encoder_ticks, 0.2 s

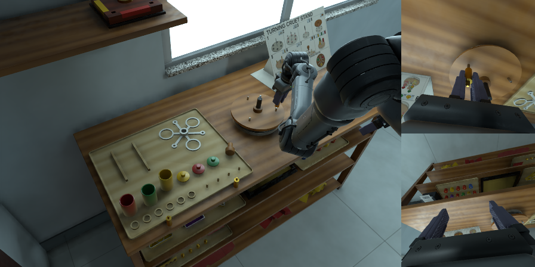R joints -35 19 -16 135 -12 -71 17, 287 -158 144, 40 14 -91, -34 94 0, 94. L joints 18 0 -29 82 23 -92 29, 531 102 111, 16 7 -99, -40 92 0, 17. Torso joints 567. Base. Camera -324 625 923, 67 -15 -73, -22 -98 0
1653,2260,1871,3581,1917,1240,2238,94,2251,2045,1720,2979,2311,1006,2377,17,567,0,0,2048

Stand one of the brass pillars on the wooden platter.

1653,2260,1872,3581,1916,1240,2238,94,2251,2041,1725,2968,2309,1016,2375,0,567,0,0,2048
